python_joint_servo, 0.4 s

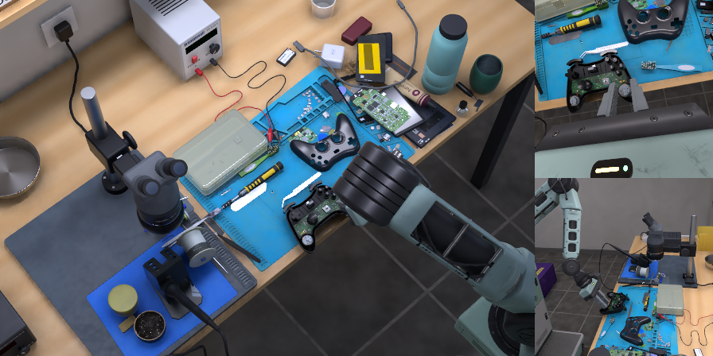R joints -33 50 -36 140 154 44 41, 660 -117 59, 58 1 -81, 1 -100 0, 23. Torso joints 654. Camera 123 562 1716, 36 -31 -88, -65 -76 0
arm.servo_j([-0.583, 0.874, -0.636, 2.446, 2.691, 0.775, 0.722])
arm.gripper.move(0.023)
torso.move(0.654)

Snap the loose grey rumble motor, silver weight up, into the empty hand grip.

arm.servo_j([-0.597, 0.903, -0.638, 2.449, 2.730, 0.804, 0.708])
arm.gripper.move(0.000)
